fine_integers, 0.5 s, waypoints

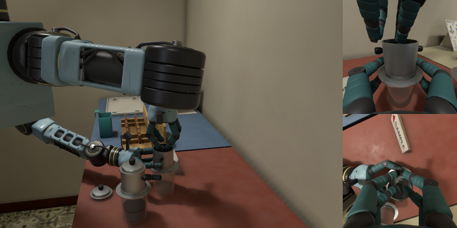R 361 -267 160, 15 9 -98, 53 -85 0, 9, tips 18 -12 131, 19 13 131, -19 13 131, -19 -14 131. L 343 -272 90, 43 -90 -4, -90 -43 0, 55, tips 18 36 131, 19 -35 131, -19 -39 131, -19 41 131. Base. Camera -188 -780 498, 71 63 -32, 66 -75 0
36088,-26697,15987,-29636,-8470,-2601,936,1841,-1245,13113,1857,1312,13088,-1857,1338,13103,-1857,-1440,13082,34324,-27204,9029,15598,-9907,15054,5535,1804,3606,13074,1857,-3549,13092,-1857,-3886,13060,-1857,4105,13072,0,0,0

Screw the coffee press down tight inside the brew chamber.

36317,-27562,15387,-31150,-1420,-2751,0,1840,-463,13103,1857,597,13078,-1857,1150,13087,-1857,-1550,13072,34377,-27178,9023,15584,-9892,15064,4077,1857,1716,12698,2057,-552,12291,-1657,-783,12265,-1657,1107,12473,-16,8,1
